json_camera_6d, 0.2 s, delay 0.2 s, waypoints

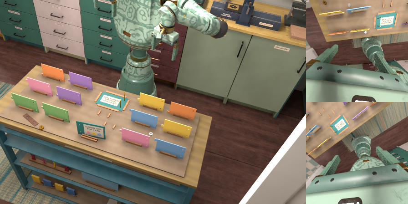R -242 -462 1380, -10 69 71, -79 -49 37, 110. L 50 -239 1321, -9 69 72, -79 -49 38, 110. Base. Camera 1166, 10 -69 -72
{"right": {"position": [-0.242, -0.462, 1.380], "rotation": [-0.607, 0.524, -0.598, -0.788, -0.493, 0.368], "gripper": 0.110}, "left": {"position": [0.050, -0.239, 1.321], "rotation": [-0.610, 0.532, -0.588, -0.788, -0.488, 0.377], "gripper": 0.110}, "base": [0.000, 0.000, 0.000]}

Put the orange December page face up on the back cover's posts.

{"right": {"position": [-0.243, -0.461, 1.378], "rotation": [-0.607, 0.528, -0.593, -0.788, -0.492, 0.369], "gripper": 0.110}, "left": {"position": [0.049, -0.237, 1.320], "rotation": [-0.609, 0.527, -0.593, -0.787, -0.492, 0.372], "gripper": 0.110}, "base": [0.040, 0.013, 0.089]}
